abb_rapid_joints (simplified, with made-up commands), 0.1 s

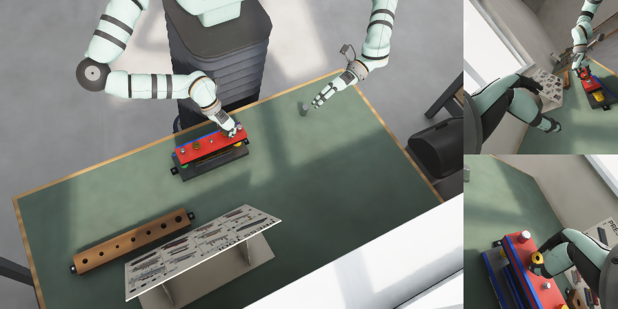R joints 39 59 -68 123 44 -68 78, 377 -155 129, -2 1 -100, 91 41 -1, 12, tips 12 22 104, 13 55 105, 5 38 53. L joints 44 61 -54 97 144 -42 -48, 456 125 254, 0 -53 -85, -37 79 -49, 69, tips 13 2 105, 20 -80 105, 5 -81 105. Torso joints 426. Base. Camera 928 -456 1229, -38 23 -89, 44 90 4
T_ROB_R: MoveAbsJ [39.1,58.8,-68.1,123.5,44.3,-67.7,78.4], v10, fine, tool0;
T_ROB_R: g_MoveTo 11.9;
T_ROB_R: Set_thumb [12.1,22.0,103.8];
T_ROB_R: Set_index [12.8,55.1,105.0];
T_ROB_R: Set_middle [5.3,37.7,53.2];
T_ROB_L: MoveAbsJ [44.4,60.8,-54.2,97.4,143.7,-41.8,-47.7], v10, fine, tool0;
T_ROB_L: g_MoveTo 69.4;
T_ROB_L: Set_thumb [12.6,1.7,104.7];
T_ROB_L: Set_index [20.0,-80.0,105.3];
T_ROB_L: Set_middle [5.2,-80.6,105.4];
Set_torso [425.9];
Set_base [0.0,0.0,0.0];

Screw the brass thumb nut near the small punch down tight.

T_ROB_R: MoveAbsJ [33.5,48.4,-62.2,124.1,45.4,-100.5,111.1], v500, fine, tool0;
T_ROB_R: g_MoveTo 0.0;
T_ROB_R: Set_thumb [14.1,37.8,100.1];
T_ROB_R: Set_index [14.9,40.1,100.1];
T_ROB_L: MoveAbsJ [44.5,60.6,-54.2,97.1,143.8,-42.0,-47.7], v20, fine, tool0;
T_ROB_L: g_MoveTo 69.3;
T_ROB_L: Set_thumb [12.4,2.6,104.9];
T_ROB_L: Set_index [20.0,-81.0,105.4];
T_ROB_L: Set_middle [5.1,-80.4,105.4];
Set_base [-0.1,0.1,0.0];
